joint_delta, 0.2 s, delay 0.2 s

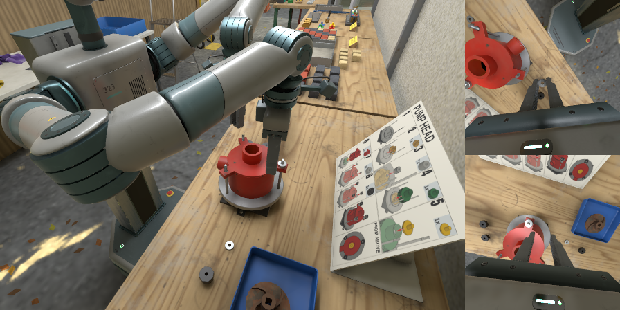R joints 104 17 -86 83 -78 100 -126, 639 -40 193, 0 0 -100, 23 -97 0, 42. L joints 127 31 -111 122 118 -74 149, 463 112 171, -1 0 -100, -92 38 1, 21. Torso joints 630. Base. Camera 753 -444 586, -36 65 -67, 88 47 -2

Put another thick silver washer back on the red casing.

R458650485659469466453500 L488431516384523476465479 B500500500
